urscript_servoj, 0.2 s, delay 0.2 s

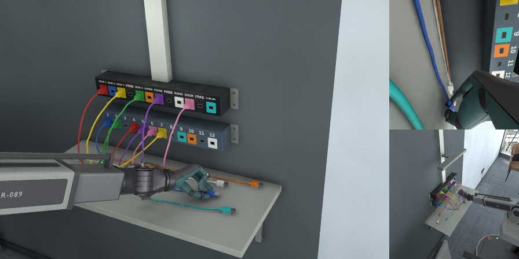R joints 14 64 125 -106 -17 65, 743 -250 18, 29 -70 -65, 95 11 30, 3, tips 15 32 122, 16 63 122, 6 36 87, -8 31 79, -18 32 71. Torso joints 688. Base. Camera -254 -810 820, 76 45 -46, 49 -87 -5
servoj([0.2461, 1.1217, 0.125, -1.8481, -0.2973, 1.1341])
rq_move(248)
set_thumb([0.015, 0.032, 0.122])
set_index([0.016, 0.063, 0.122])
set_middle([0.006, 0.036, 0.087])
set_ring([-0.008, 0.031, 0.079])
set_little([-0.018, 0.032, 0.071])
set_torso([0.688])
set_base([0.000, 0.000, 0.0000])

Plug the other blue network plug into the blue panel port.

rq_move(255)
set_thumb([0.016, 0.038, 0.122])
set_index([0.017, 0.059, 0.122])
set_ring([-0.008, 0.031, 0.078])
set_little([-0.017, 0.032, 0.071])
set_base([0.000, 0.000, -0.0001])
